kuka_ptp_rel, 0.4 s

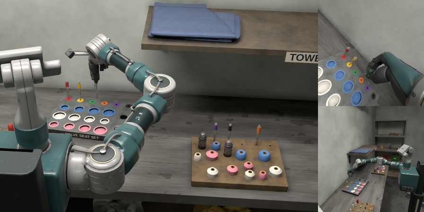R joints 95 24 -88 71 69 -62 37, 722 -26 146, 5 1 -100, 97 25 5, 3, tips 15 38 125, 24 57 126, 6 54 125, -10 41 59, -22 41 53. Torso joints 600. Base. Camera -797 -336 1058, 83 3 -56, 5 -100 2

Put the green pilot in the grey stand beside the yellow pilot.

PTP_REL {A1 -1.83, A2 -3.43, A3 0.80, A4 -5.50, A5 1.62, A6 1.70, A7 -4.48}
GRIP(0.0)
